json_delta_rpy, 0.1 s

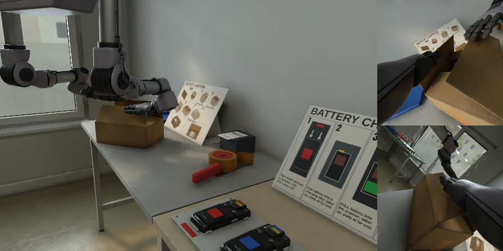R 354 -71 114, 22 41 -88, 21 86 46, 30, tips 56 104 74, 30 143 97, 5 153 102, -20 144 98, -44 122 85. L 437 145 132, 15 -34 -93, -71 62 -34, 32, tips 56 -104 74, 31 -149 89, 5 -154 102, -20 -144 98, -44 -122 85. Base. Camera -638 -766 434, 88 40 -26, 41 -91 1

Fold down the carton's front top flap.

{"right": {"position": {"x": 1.2, "y": 0.5, "z": -0.7}, "grip": 0.27}, "left": {"position": {"x": -7.5, "y": -0.2, "z": -4.2}, "rotation": {"roll": -0.1, "pitch": 1.1, "yaw": 0.2}, "grip": 0.30, "index": {"index_x": 0.0, "index_y": 2.3, "index_z": 3.3}}}
